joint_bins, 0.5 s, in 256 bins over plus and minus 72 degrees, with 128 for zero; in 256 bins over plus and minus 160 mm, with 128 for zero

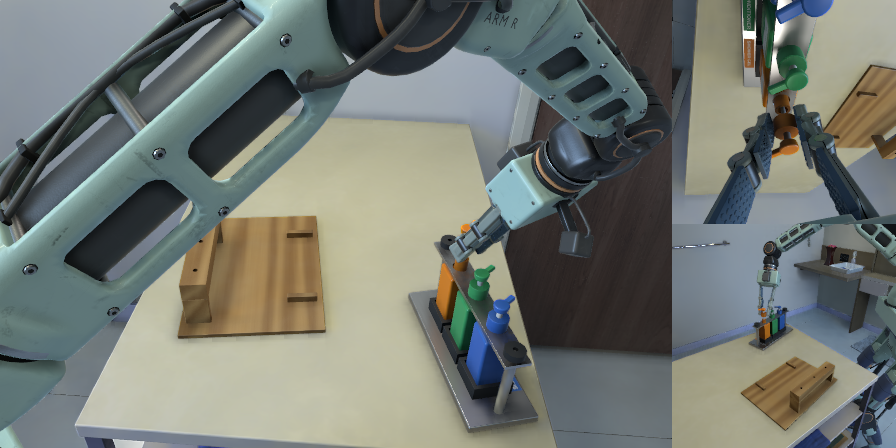R joints 16 49 8 74 29 60 -104, 651 22 162, 9 50 -86, -98 20 1, 25. Torso joints 382. Base. Camera 84 -286 623, 58 58 -57, 72 -70 2

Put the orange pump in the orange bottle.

128 130 128 128 128 126 127 26 128 128 128 128
